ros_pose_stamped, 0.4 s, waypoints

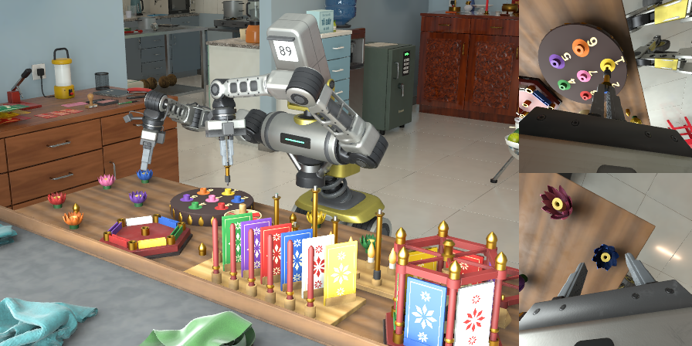R 327 -452 66, 14 -15 -98, -73 -68 0, 70. L 308 -91 136, 11 17 -98, -85 53 0, 6. Base. Camera 1665 1307 680, -70 -66 -29, -68 73 -1
right_pose: {position: {x: 0.3272, y: -0.4524, z: 0.0659}, orientation: {x: 0.912, y: -0.396, z: 0.095, w: 0.041}}
right_gripper: {position: 0.0700}
left_pose: {position: {x: 0.3083, y: -0.0910, z: 0.1359}, orientation: {x: -0.482, y: 0.870, z: 0.049, w: 0.092}}
left_gripper: {position: 0.0065}
base: {forward: 0.0000, left: 0.0000, turn_left: 0.000}

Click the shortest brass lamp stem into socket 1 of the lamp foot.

right_pose: {position: {x: 0.3271, y: -0.4517, z: 0.0661}, orientation: {x: 0.913, y: -0.395, z: 0.095, w: 0.040}}
left_pose: {position: {x: 0.3097, y: -0.0896, z: 0.1279}, orientation: {x: -0.484, y: 0.869, z: 0.049, w: 0.092}}
left_gripper: {position: 0.0000}
